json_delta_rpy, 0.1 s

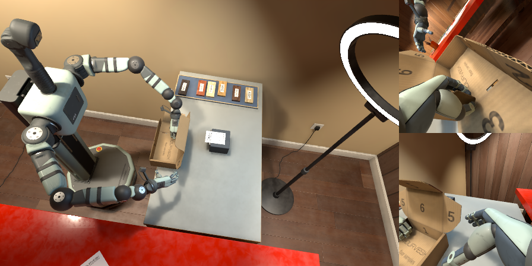R 616 -203 1015, -5 76 -65, 100 6 -1, 81, tips 13 -10 103, 18 89 104, 3 90 106, -11 90 102. L 588 96 873, 2 -3 -100, -11 99 -4, 16, tips 13 -30 103, 18 -56 104, 4 -60 104, -10 -56 102. Base. Camera 756 -631 2179, -1 50 -86, 99 14 7

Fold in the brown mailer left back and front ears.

{"right": {"position": {"x": 5.0, "y": 9.7, "z": -5.7}, "rotation": {"roll": 1.4, "pitch": 0.0, "yaw": -0.4}}, "left": {"grip": 0.24}}
